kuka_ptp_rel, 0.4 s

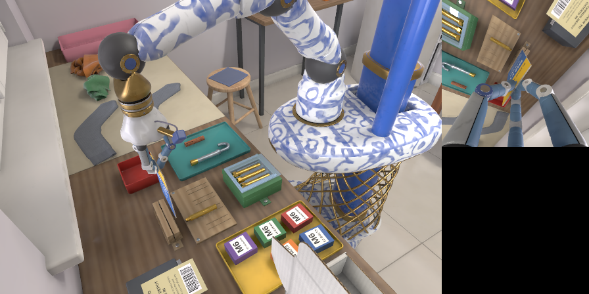R joints -28 37 -8 65 5 78 7, 573 220 220, 1 0 -100, 97 23 1, 0, tips 0 -7 145, 5 4 145, -5 4 146. Torso joints 454. Base. Camera 512 715 675, -13 -74 -66, -97 24 -8

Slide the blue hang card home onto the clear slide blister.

PTP_REL {A1 -0.03, A2 -0.10, A3 -0.01, A4 0.12, A5 -0.02, A6 -0.05, A7 0.02}
GRIP(40.8)
SET_base({forward -73.3, left 0.0, turn_left 0.10})
